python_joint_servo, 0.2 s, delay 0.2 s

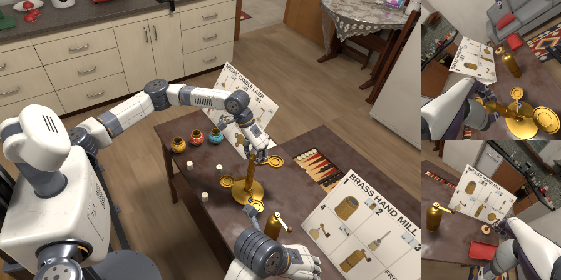R joints 78 48 -43 98 61 -99 34, 600 -291 311, 0 0 -100, 100 0 0, 96, tips 15 -12 123, 21 106 124, 4 106 125, -13 107 122, -28 104 102. L joints 95 36 -82 75 102 -66 -18, 659 132 235, 0 0 -100, -57 82 0, 18, tips 18 -31 124, 24 -63 125, 6 -64 124, -10 -40 61, -21 -40 55. Torso joints 582. Base. Camera 360 -503 1044, 15 68 -72, 98 -21 0
right.servo_j([1.365, 0.846, -0.757, 1.713, 1.062, -1.734, 0.599])
right.gripper.move(0.096)
right.move_thumb(0.015, -0.012, 0.123)
right.move_index(0.021, 0.106, 0.124)
right.move_middle(0.004, 0.106, 0.125)
right.move_ring(-0.013, 0.107, 0.122)
right.move_little(-0.028, 0.104, 0.102)
left.servo_j([1.656, 0.625, -1.440, 1.300, 1.775, -1.148, -0.309])
left.gripper.move(0.018)
left.move_thumb(0.018, -0.031, 0.124)
left.move_index(0.024, -0.063, 0.125)
left.move_middle(0.006, -0.064, 0.124)
left.move_ring(-0.010, -0.040, 0.061)
left.move_little(-0.021, -0.040, 0.055)
torso.move(0.582)
base.move(0.000, 0.000, 0.000)

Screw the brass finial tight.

right.servo_j([1.366, 0.847, -0.755, 1.714, 1.064, -1.735, 0.599])
left.servo_j([1.623, 0.558, -1.370, 1.143, 1.907, -1.288, -0.668])
left.gripper.move(0.002)
left.move_thumb(0.017, -0.058, 0.112)
left.move_index(0.022, -0.047, 0.120)
left.move_middle(0.005, -0.052, 0.119)
left.move_ring(-0.010, -0.041, 0.058)
left.move_little(-0.021, -0.041, 0.052)
torso.move(0.581)
